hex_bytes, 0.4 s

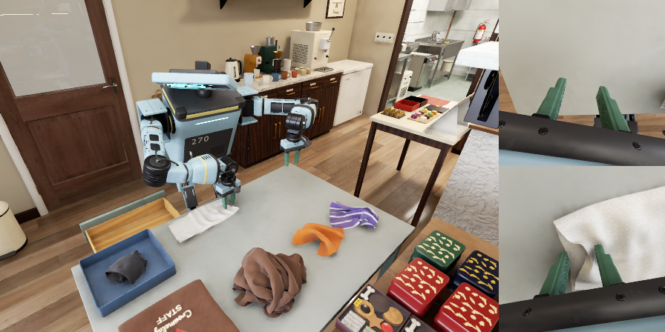R -96 830 1032, -2 100 -2, -73 -3 -68, 37. L 204 660 1137, 0 100 0, -90 0 -43, 44. Base. Camera 1649, 0 51 86, 100 0 0

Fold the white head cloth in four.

7FD8067FF7F57F3801B67800800800800800800990800800800
